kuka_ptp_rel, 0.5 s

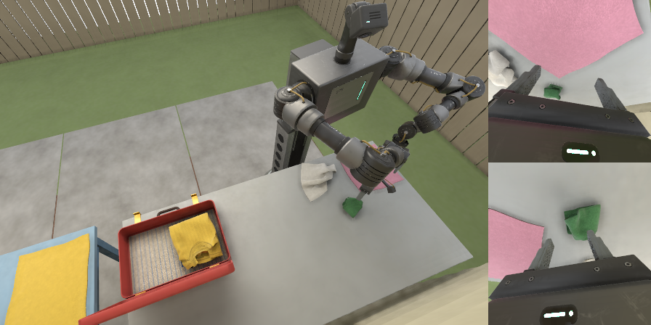R joints 91 -5 -118 100 -67 -5 -6, 418 -15 101, 3 -7 -100, 36 -93 8, 64. L joints 74 47 -105 135 -54 -32 99, 361 186 111, 16 -34 -93, 91 42 0, 104. Torso joints 801. Base. Camera 626 -744 1146, -51 26 -82, 49 87 -3

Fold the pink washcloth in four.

R: PTP_REL {A1 1.99, A2 6.05, A3 1.44, A4 3.86, A5 1.44, A6 0.93, A7 -2.72}
R: GRIP(81.5)
